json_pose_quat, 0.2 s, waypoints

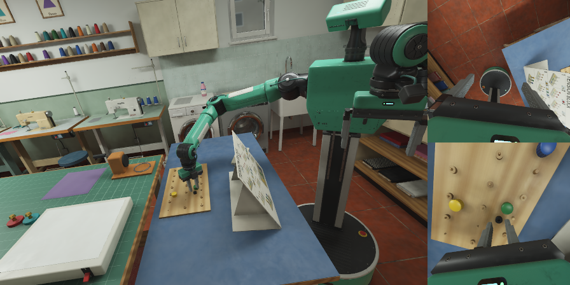R 517 -609 870, 0 0 -100, -91 42 0, 28. L 610 50 1253, 0 0 -100, 0 -100 0, 110. Base. Camera 1142 -34 1511, -75 -50 -44, -50 86 -12
{"right": {"position": [0.517, -0.609, 0.870], "rotation": [0.002, 0.539, -0.842, -0.001], "gripper": 0.028}, "left": {"position": [0.610, 0.050, 1.253], "rotation": [0.001, -1.000, 0.000, 0.001], "gripper": 0.110}, "base": [0.000, 0.000, 0.000]}

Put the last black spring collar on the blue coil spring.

{"right": {"position": [0.515, -0.610, 0.844]}, "left": {"rotation": [0.000, -1.000, 0.000, 0.000]}}
